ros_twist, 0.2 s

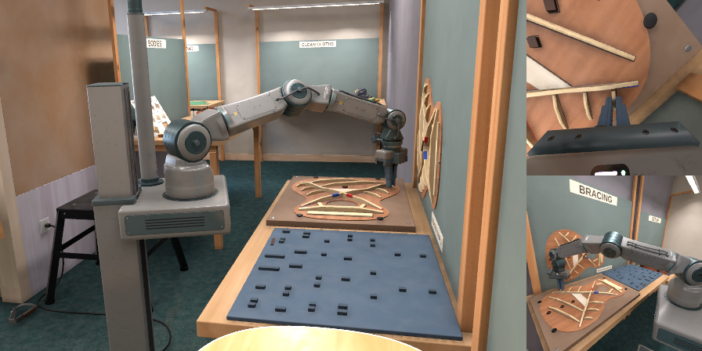R 741 171 42, 0 0 -100, 89 45 0, 6. Base. Camera 134 -1399 482, 10 97 -24, 99 -11 -3

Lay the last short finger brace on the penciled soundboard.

twist: {linear: {x: 0.000, y: 0.000, z: -0.024}, angular: {x: 0.00, y: 0.00, z: 0.00}}
gripper: {position: 0.000}
cmd_vel: {linear: {x: 0.000, y: 0.000}, angular: {z: 0.00}}
